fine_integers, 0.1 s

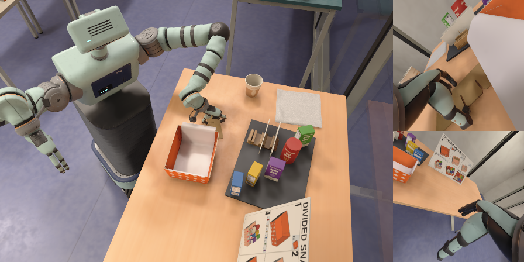R 449 -335 266, 0 0 -100, 100 0 0, 81, tips 13 -10 103, 18 89 104, 3 90 105. L 523 253 1, 1 1 -100, -55 -84 -1, 35, tips 12 -7 94, 12 -72 95, 5 -38 53. Base. Camera 1065 -278 1023, -45 36 -82, 64 77 -2
44878,-33503,26561,-22203,-22197,-25,8060,1260,-1035,10330,1784,8898,10428,339,8962,10528,52335,25264,144,-30021,8983,-97,3486,1185,-741,9404,1218,-7208,9520,533,-3765,5256,0,0,0

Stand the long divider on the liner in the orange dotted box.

45048,-33426,26547,-22205,-22200,2,8060,1258,-1031,10331,1785,8896,10429,337,8961,10529,52306,25334,-966,-30073,9017,39,1957,1287,-1235,9411,1320,-6698,9527,534,-3769,5243,2,0,0
